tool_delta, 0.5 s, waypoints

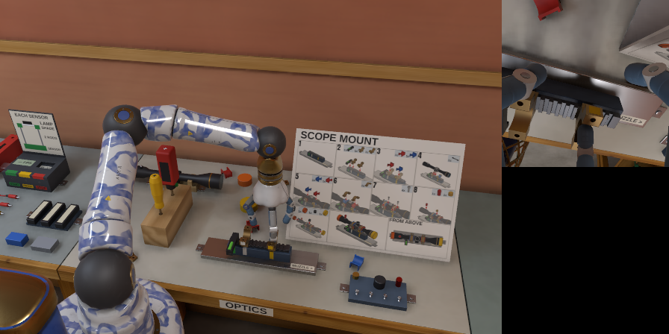R 28 840 934, 0 100 -3, 90 -1 -44, 79, tips 0 -48 147, 42 24 147, -40 23 146. Base. Camera 915, -2 57 82, 100 3 0

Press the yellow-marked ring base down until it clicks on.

R499499463500499494473t500515500i487493500m513493501 B500500500
